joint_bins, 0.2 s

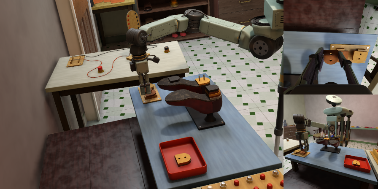R joints 33 102 -86 89 -78 95 -144, 764 116 82, 0 0 -100, 36 -93 0, 43. Torso joints 517. Base. Camera 474 1364 757, 21 -85 -48, -98 -16 -13

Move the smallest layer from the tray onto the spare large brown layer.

137 126 128 133 127 127 126 70 128 128 128 128
